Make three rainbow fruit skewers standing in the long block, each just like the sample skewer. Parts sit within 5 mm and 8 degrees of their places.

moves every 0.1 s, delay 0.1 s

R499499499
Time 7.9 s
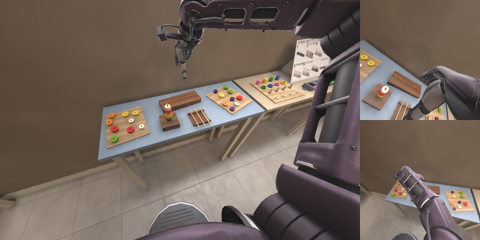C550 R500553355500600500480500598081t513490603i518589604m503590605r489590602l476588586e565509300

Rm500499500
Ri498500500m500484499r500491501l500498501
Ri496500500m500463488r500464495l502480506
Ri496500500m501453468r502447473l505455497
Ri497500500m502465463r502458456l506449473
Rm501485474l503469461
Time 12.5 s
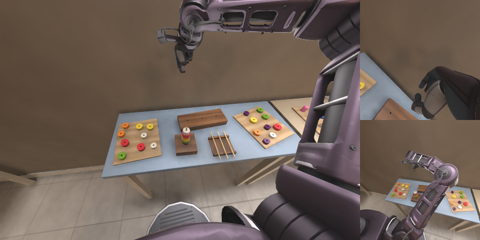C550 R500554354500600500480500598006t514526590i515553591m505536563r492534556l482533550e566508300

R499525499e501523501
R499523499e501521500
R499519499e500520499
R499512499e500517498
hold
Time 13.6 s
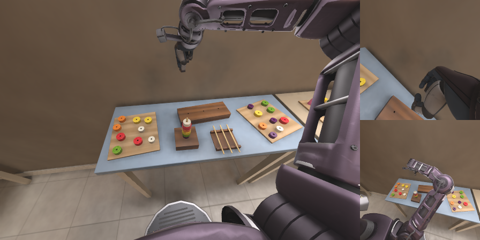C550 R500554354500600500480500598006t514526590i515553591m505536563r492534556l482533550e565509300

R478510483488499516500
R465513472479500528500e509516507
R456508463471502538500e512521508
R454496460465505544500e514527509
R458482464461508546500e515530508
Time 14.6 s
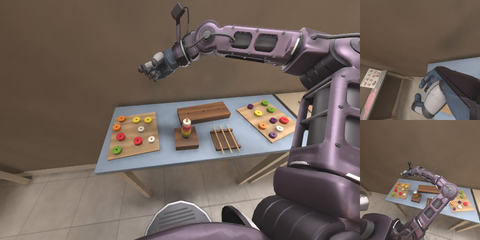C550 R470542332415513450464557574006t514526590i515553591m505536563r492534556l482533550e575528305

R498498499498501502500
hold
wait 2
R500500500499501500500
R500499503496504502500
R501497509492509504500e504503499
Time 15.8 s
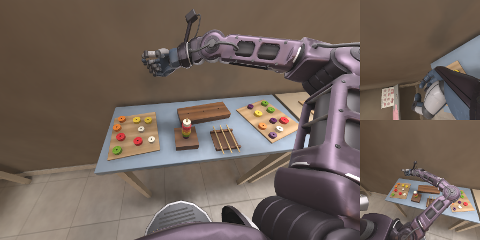C550 R472538342404483476471572563006t514526590i515553591m505536563r492534556l482533550e579531304

R517490523471519522500e510507495
R519491521472516524500
R519491518473513525500
R519492515475510524500
R518493512478508523500e507503495
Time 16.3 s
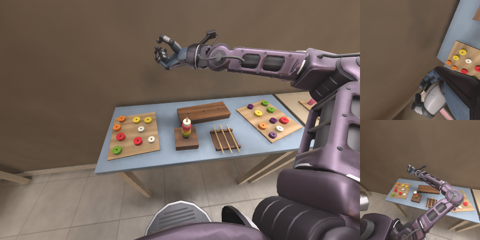C550 R481532355419446523454582534006t514526590i515553591m505536563r492534556l482533550e583534302

R515495508483505520500e506501495
R511495504487503516500e506503496
R507497502491502511500e505503497
R503499501495500505500e501500499
hold
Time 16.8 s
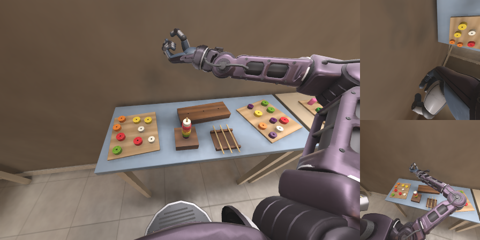C550 R490529361443433548431571516006t514526590i515553591m505536563r492534556l482533550e586536300

R499500499500500500500
hold
hold
hold
R500499500498501502500e501503500
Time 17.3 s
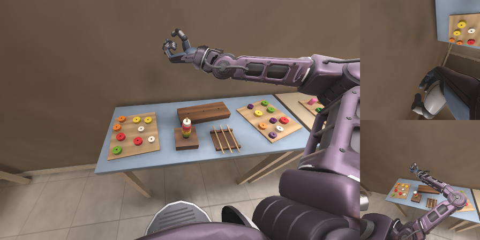C550 R491529361444433548430570515006t514526590i515553591m505536563r492534556l482533550e587535299

R504498503494502507500e503508500
R511499507490504512500e505511499
R517500511486506517500e506513498
R523503514481509520500e507516497
R529510517477512522500e508518496
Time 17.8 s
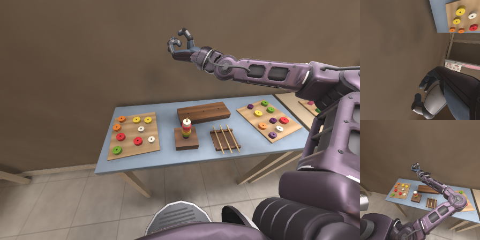C550 R497529365462433564418556509006t514526590i515553591m505536563r492534556l482533550e588539299

R534517519475514523500e510519494
R538525520473516522500e510519493
R539534517471517520500e510518492
R537539512470516517500e510516491
R534542506471515514500e509513491
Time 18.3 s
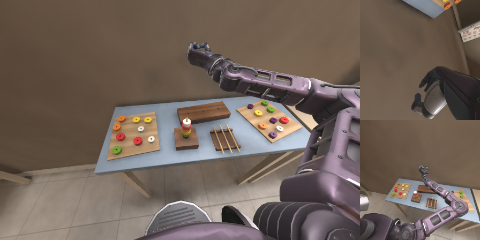C550 R516540375502461592405527513006t514526590i515553591m505536563r492534556l482533550e593548296

R529542500473514511500e508511492
R523537496477511508500e507510491
R517529495482508505500e506508493
R510520495487505503500e503504496
R504510497
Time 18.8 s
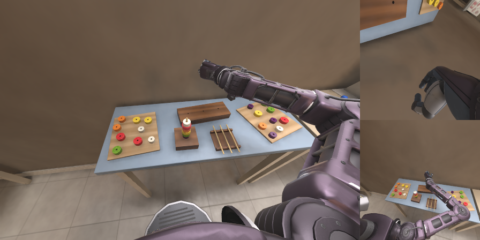C550 R532563376527509596405518525006t514526590i515553591m505536563r492534556l482533550e596554292

R500502498498501501500
hold
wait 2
R499500500
R501504498497501500500
R505512495492502501500
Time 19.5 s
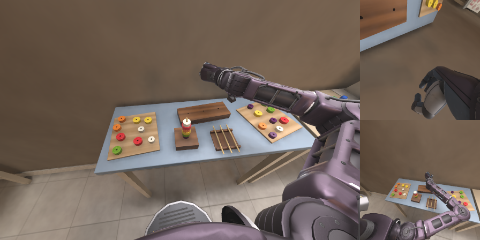C550 R533565375529513595405518526006t514526590i515553591m505536563r492534556l482533550e597555291

R510521491487504503500e504506494
R513530485481506504500e506509492
R515539478475506504500e507508490
R515542470470506504500e509505488
R513543461467504504500e507506488
